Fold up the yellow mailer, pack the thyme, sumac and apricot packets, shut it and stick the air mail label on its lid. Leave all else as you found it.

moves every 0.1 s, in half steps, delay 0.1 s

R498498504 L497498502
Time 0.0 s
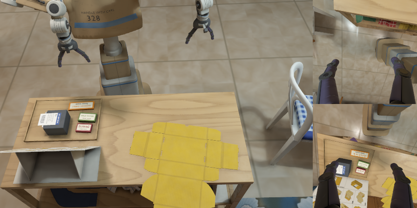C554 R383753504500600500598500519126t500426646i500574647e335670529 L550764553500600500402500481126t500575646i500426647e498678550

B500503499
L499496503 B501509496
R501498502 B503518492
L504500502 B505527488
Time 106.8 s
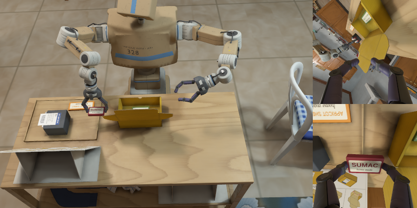C554 R413799462499597475600501500078t500452646i500547647e382726524 L516770460410541485540565435028t500523646i500478647e589749532

R608494512e584500484
R610496504e596508484
R610500501e603514489
R606508501
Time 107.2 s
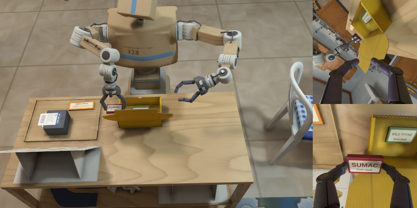C554 R435798462499597476600501501078t500452646i500547647e397726522 L517770459410541485540565435028t500523646i500478647e589749532

R593532500
R574562499
R546586498
R524594497
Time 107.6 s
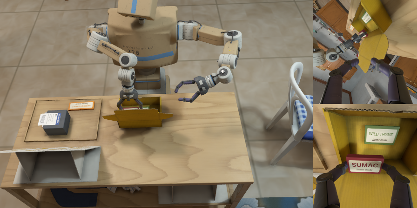C554 R455811462499597476600501501078t500452646i500547647e417736518 L517770459410541485540565435028t500523646i500478647e589749532

R507560500
hold
hold
hold
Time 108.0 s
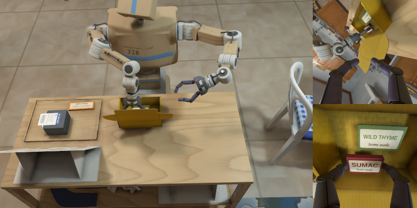C554 R456819461500597476600501501078t500452646i500547647e417740516 L516770459410541485540565435028t500523646i500478647e589749532

R497498502
hold
R495498503
R492498502
hold
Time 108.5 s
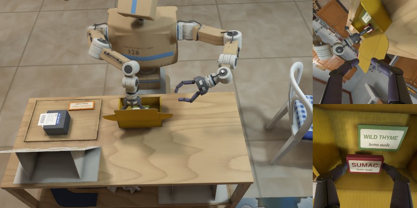C554 R456819461500597476600501501078t500452646i500547647e417740516 L517770459410541485540565435028t500523646i500478647e589749532

hold
hold
R498510504
R499524505
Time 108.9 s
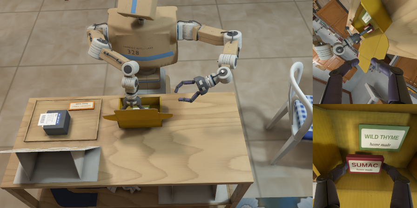C554 R456819461500597476600501501078t500452646i500547647e416740516 L516770459410541485540565435028t500523646i500478647e589749532

R497530507
R496528505
R496516505
hold
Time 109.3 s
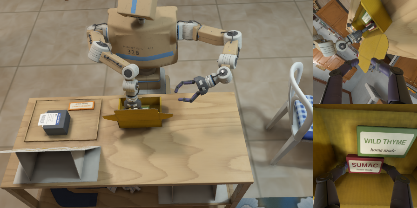C554 R456825462500597475600500501078t500452646i500547647e415744514 L516770460410541485540565435028t500523646i500478647e589749532

hold
Rt500524497i500464493
Rt500508500i500487500
Rt500499500i500501500
Rt500497500i500503500
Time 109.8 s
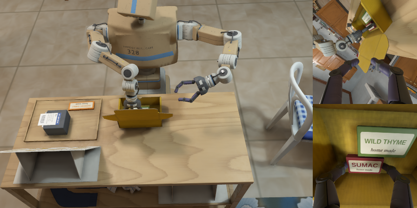C554 R455825462501597475600500501081t500450646i500547647e415744514 L516770459410541485540565435028t500523646i500478647e589749532

Rt500496500i500505500
Rt500494500i500508500
Ri500510500
Rt500498500i500511500
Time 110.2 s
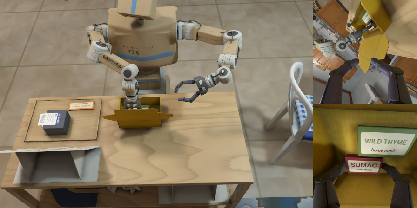C554 R455825462500597475600500501087t500445646i500549647e415744514 L516770459410541485540565435028t500523646i500478647e589749532

Ri500511500
Rt500501500i500509499
hold
hold
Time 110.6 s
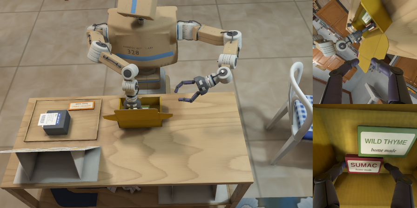C554 R455826462500597475600500501097t500445646i500558646e415744514 L516770459410541485540565435028t500523646i500478647e589749532

R498492504
R494446506i500499500
R486396508500498500500t500504500i500492501e503438528
R469380514500488500500t500510501i500484502e484428531
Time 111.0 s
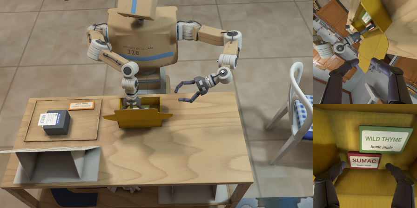C554 R455818462500597475600500501098t500445646i500560646e415741515 L517770459410541485540565435028t500523646i500478647e589749532

R449390519501476502500t500502500i500495501
R415428521504456502500t500505500i500490500
R386464525504436502500t500494499i500505499
R372486528504426502500
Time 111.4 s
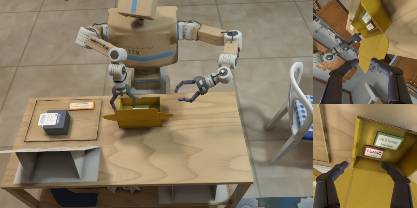C554 R438798466507597477594501533081t500451646i500548647e394725522 L517770459410541485540565435028t500523646i500478647e589749532

R372496528505424504500e384488533
R372498531505424504500
R376498535504426502500
R378498541504428502500e420512534
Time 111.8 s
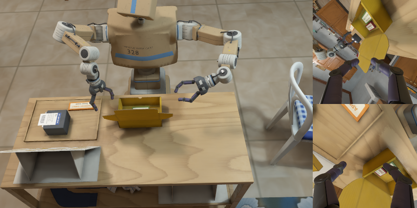C554 R410798473516598486561502579092t500445646i500554646e370723531 L516770459410541485540565435028t500523646i500478647e589749532

R381500547503430505500e433516532
R381502551503432505500e445512533
R388508551503434505500
R411538542502448503500
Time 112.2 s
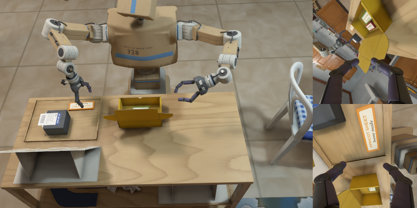C554 R388799482519598495519502598092t500445646i500554646e358726538 L516770459410541485540565435028t500523646i500478647e589749532

R437564531502464503500
R465548519502480503500
R490516506
hold
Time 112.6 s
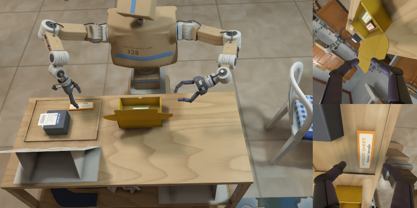C554 R376809488518598500496500600092t500445646i500554646e350731542 L516770459410541485540565435028t500523646i500478647e589749532

hold
R499496503500500500500
hold
R499506503t500509500i500488500
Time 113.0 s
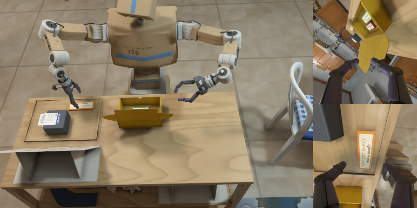C554 R376809488518598500496500600092t500445646i500554646e350730542 L516770459410541485540565435028t500523646i500478647e589749532

R501522502e494520487
R501532502t500507500i500495500e490532483
R498534501t500501500i500496500e491532485
R498534501t500499500
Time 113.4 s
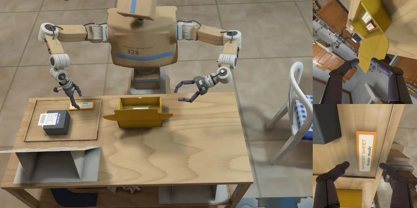C554 R376814487518598501496500600075t500454646i500545647e349734540 L516770459410541485540565435028t500523646i500478647e589749532

R499534503t500500501
R501534502t500503500e493528488
R501534502t500502500i500497500e492532486
R499526503t500507499i500488499
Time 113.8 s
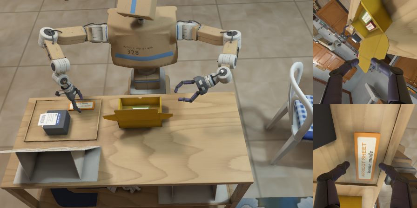C554 R376823487518598501496500600071t500455646i500542647e346742538 L516770459410541485540565435028t500523646i500478647e589749532

Rt500502500i500497500
R499502503i500502500
Ri500504501
Ri500505501
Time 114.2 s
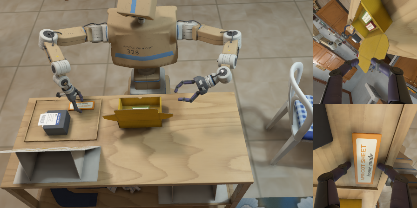C554 R376824487518598501496500600066t500458646i500540646e346742538 L516770459410541485540565435028t500523646i500478647e589749532

Rt500512500i500496501
Ri500495501
hold
hold
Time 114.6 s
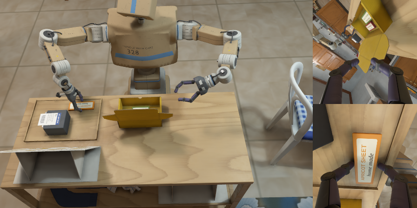C554 R376824488518598501496500600055t500467646i500539646e345742538 L516770460410541485540565435028t500523646i500478647e589749532

Rt500499500i500495500
Rt500501500i500499500
Rt500512497i500482497
Rt500523493i500466491
Rt500530488i500456484
Rt500527490i500458485
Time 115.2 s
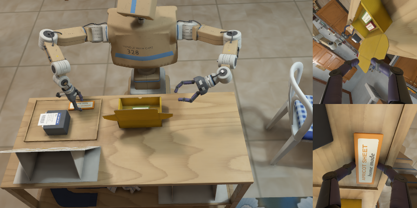C554 R376824487518598501496500600049t500471645i500537646e345742538 L516770459410541485540565435028t500523646i500478647e589749532

Ri500458486
Rt500525491i500460487
Ri500461488
Rt500524492
R501488502i500462488
R501464502t500523492
R506434499
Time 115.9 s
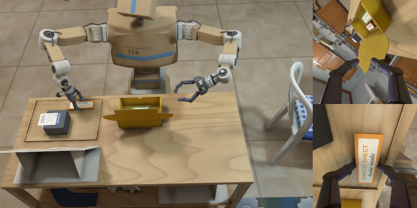C554 R376823487518598501496500600049t500472645i500537646e346741538 L516770459410541485540565435028t500523646i500478647e589749532

R514408496i500464489 L500496504
R538410486500502500500
R570434469e568456466
R590458459t500523493e585460455
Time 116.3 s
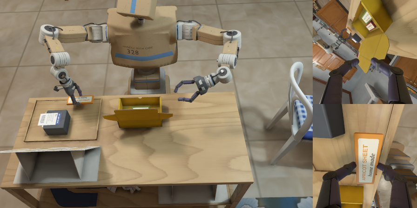C554 R382806485518598500497501600049t500472645i500537646e354732536 L516770460410541485540565435028t500523646i500478647e589749532

R598468457500502500500e589470453
R598474461
R601478467
R607484475500502500500t500522493i500466490
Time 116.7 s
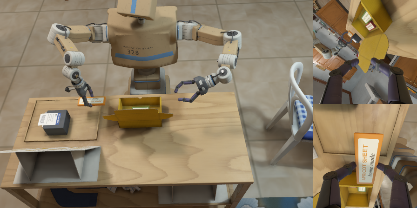C554 R403800475517598500498500600049t500471646i500537646e373727526 L516770459410541485540565435028t500523646i500478647e589749532

R607490487
R611494494t500521493i500467491
R609496499
R609498502
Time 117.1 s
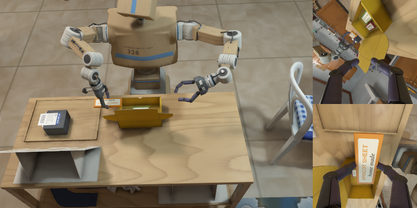C554 R428798471517599501499500600049t500471646i500537646e391727521 L516770459410541485540565435028t500523646i500478647e589749532

R609498502t500520493
R603508501
R599526501
R577552500
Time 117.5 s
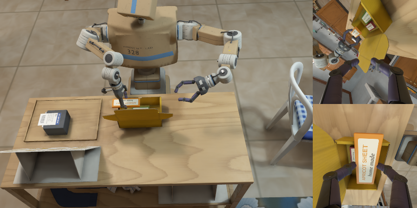C554 R449799471517599501499500600049t500471646i500537646e407730519 L517770459410541485540565435028t500523646i500478647e589749532

R547580497
R521574496
R504536500
R498506504
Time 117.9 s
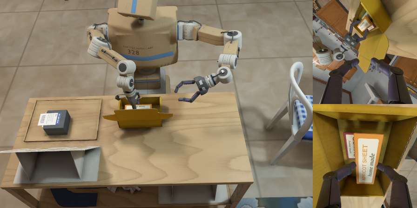C554 R462815470517599501499499600049t500471646i500536646e416740516 L516770459410541485540565435028t500523646i500478647e589749532

hold
R496498505499500498500
hold
hold
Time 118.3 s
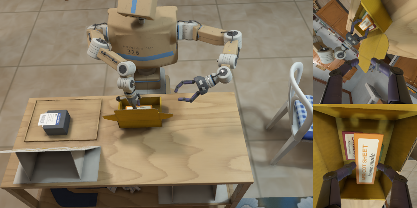C554 R462815470518598500499500600049t500471646i500536646e415740515 L517770459410541485540565435028t500523646i500478647e589749532

R495510503
R496524505
R496530505
R496526505
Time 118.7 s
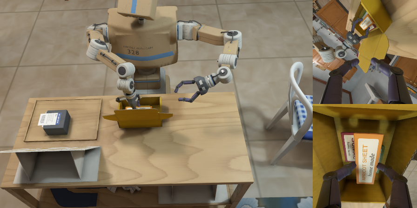C554 R462819470518598500499500600049t500471646i500536646e413742514 L516770459410541485540565435028t500523646i500478647e589749532

R498516504
R498502504
hold
hold
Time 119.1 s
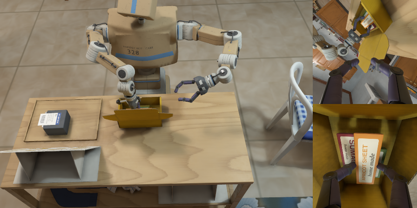C554 R461821470518598500499500600049t500471646i500536646e413744513 L516770460410541485540565435028t500523646i500478647e589749532

R498500504t500516496i500475495
Rt500505499i500491499
Rt500499500i500501500
Rt500497500i500503500
Rt500496500i500505500
Rt500486500i500511501
Rt500486500i500512501
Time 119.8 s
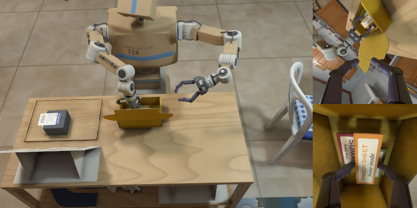C554 R461821470518598500499500600056t500467646i500539646e413744513 L516770459410541485540565435028t500523646i500478647e589749532

Rt500491500i500513501
Rt500498500i500511500
hold
Ri500506500
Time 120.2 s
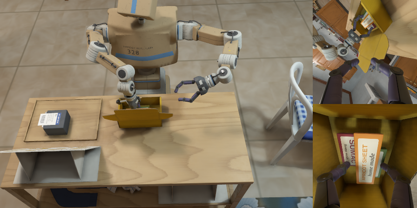C554 R461821470518598500499500600078t500455646i500550646e413744513 L516770459410541485540565435028t500523646i500478647e589749532

Ri500496500
R498490504i500491500 L495496499497500502500
R495454503 L479486480481498504500
R491418505 L463478462467496508500
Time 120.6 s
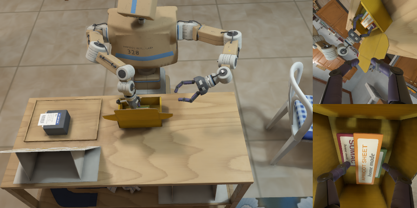C554 R461820470518598500499500600075t500456646i500547646e413741514 L516770458409539483540563433028t500523646i500478647e589749531

R481408519500500493500 L454474455461494509500
R470422535501500486500 L452474452460494510500
R453454557502500476500e366482502 L449474451461494509500
R442486575504500467500 L450478456466494509500
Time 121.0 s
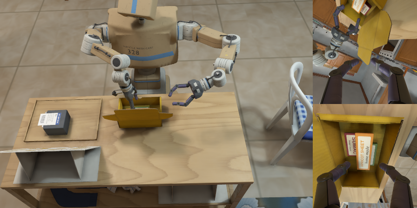C554 R457802475525597499499501600072t500456646i500544646e396733517 L506764447408526471538545419028t500523646i500478647e585753526

R441506585503500463500 L443486460472496508500
R446522584502500464500 L438494463481496507500
R465550570503498477500 L436500468489498505500
R487572552504498491500 L438504475
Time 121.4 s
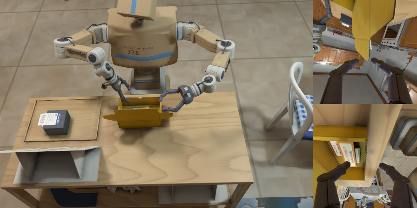C554 R446805492548588499500502600072t500456646i500544646e363745521 L493762438408517465538532413028t500523646i500478647e576757519

R499554529 L461506486
R499520514502500499500 L485502498
R500500507
hold
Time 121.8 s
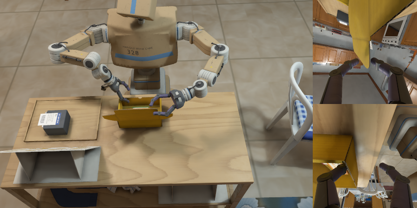C554 R445814497550586500499500600072t500456646i500544646e360750521 L486763435408516465538531413028t500523646i500478647e572757516

hold
hold
R501498502t500501500 L501498502
R503498501
L502498503
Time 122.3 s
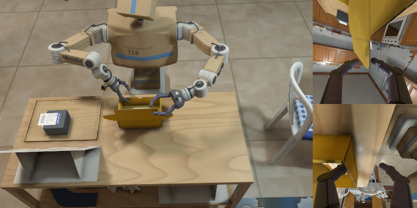C554 R445814497550586500499500600072t500455646i500544646e361750521 L486763435408516465538531413028t500523646i500478647e572758516

hold
hold
hold
Lt500495500i500505500
hold
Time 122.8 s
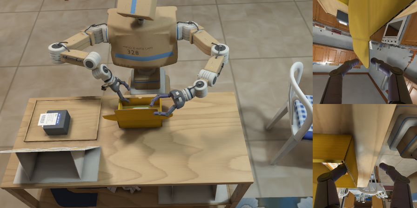C554 R446815497550586500499500600072t500456646i500544646e361750521 L487764435408516465538531413028t500523646i500478647e572758516

Lt500495500i500505500
Lt500495500i500505500
Lt500495500i500505500
Lt500495500i500505500
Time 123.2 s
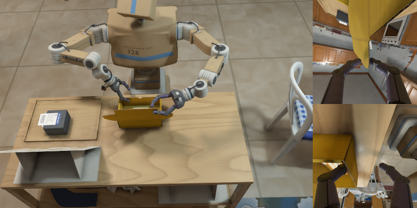C554 R446815497550586500499500600072t500456646i500544646e361750521 L487764435408516465538531413015t500516646i500484647e572758516

Lt500495500i500505500
Lt500495500i500505500
Lt500495500i500505500
Lt500495500i500505500
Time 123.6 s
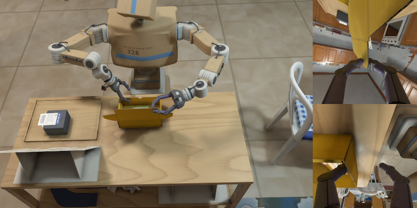C554 R446815497550586500499500600072t500456646i500544646e361750521 L487764435408516465538531413003t500510646i500490647e572758516

Lt500496498i500506497
Lt500486492i500522488
L499496510486500497500t500477485i500534477
L499496526459502490500t500474483i500537473
L501496539440504485500e533498520
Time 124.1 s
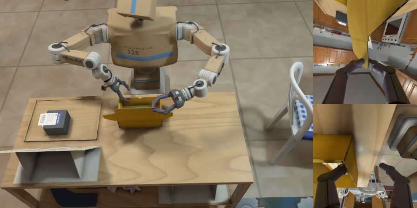C554 R446815497550586501499500600072t500456646i500544646e361750521 L486763436408514464538523410000t500507645i500493646e573758517

L500500542433504482500i500536475e530496519
L501506539432504480500e528504518
L500514538432504480500e524510516
L500520538432502480500e522506517
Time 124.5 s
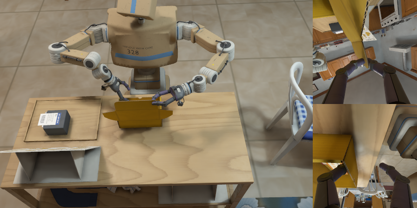C554 R446815497550586500499500600072t500456646i500544646e361750521 L486762445408505462534465413000t500508646i500493645e582758522

L500524538431500479500
L502528534431500479500
L500532531430500481500
L501534525430498481500
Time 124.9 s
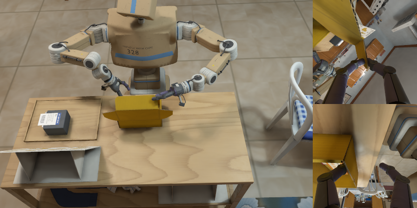C554 R446815497550586500499500600072t500456646i500544646e361750521 L486766452408499462527427438000t500508645i500494645e585759525

L502536522430496481500
L500536516430496481500
L502536511430496481500e489522490
L501540506430494481500
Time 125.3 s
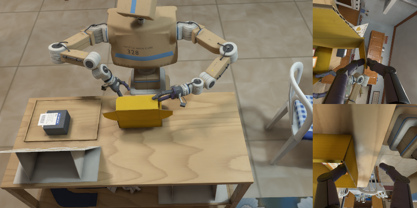C554 R446815497550586500499500600072t500456646i500544646e361750521 L486772456408491463517403483000t500507645i500494645e586764525

L501538502429494483500
L502538496431494483500
L502538492430492484500
L501522497457494491500
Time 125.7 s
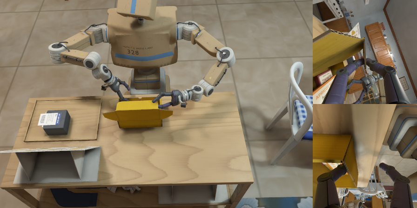C554 R446814497550586500499500600072t500456646i500544646e361750521 L486781455408482466503409541000t500507645i500494645e582771521

L501494509511500503500
L500470516554504512500e517470513
L500460516570506516500
L502460511571506517500
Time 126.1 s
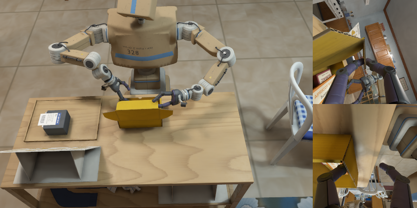C554 R446814497550586500499500600072t500456646i500544646e361750521 L486778457408485465507403522000t500507644i500494645e584769523

L500460504571506517500
L501466502557504512500
L499482503527502507500
L499492503508500502500
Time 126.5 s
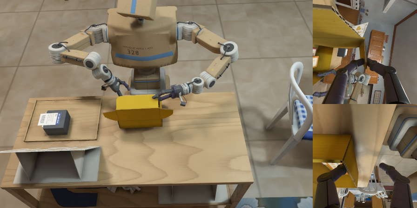C554 R446814497550586501499500600072t500456646i500544646e361750521 L486771457408492463518404477000t500507645i500494645e587763526

hold
hold
hold
R500488500i500489500 L498496501503500501500t500485493i500521489
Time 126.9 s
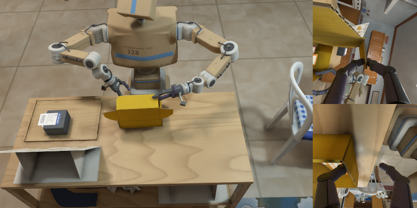C554 R446815497550586500499500600072t500456646i500544646e361750521 L486771457408492463518405475000t500507645i500494645e587763526

R500480496t500500501i500488500 L498492501508500502500t500499499i500502499
R500478493t500499500i500488500 L499490503511500503500t500502500i500498500
R499478494i500488500 L498490504512500504500t500504500i500496500
R499478494i500488500 L498492501511500503500t500509500i500490500
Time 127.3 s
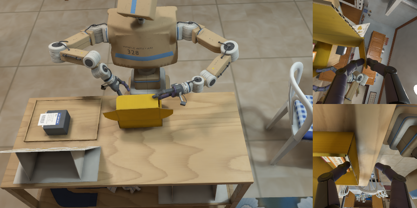C554 R446810495550586500499500600060t500455646i500531646e362748521 L486770457408493462520407468002t500510645i500492646e587762526

R501478495t500508499i500491498 L498492501511500503500t500514500i500485500
R501478495t500505500i500497500 L499492503511500503500i500489501
R493476492499502498500t500512500i500498500 L505492504511500503500t500506501
R460466480499506487500t500512500i500499501e458500528 L530494515508500502500t500500501e519492516
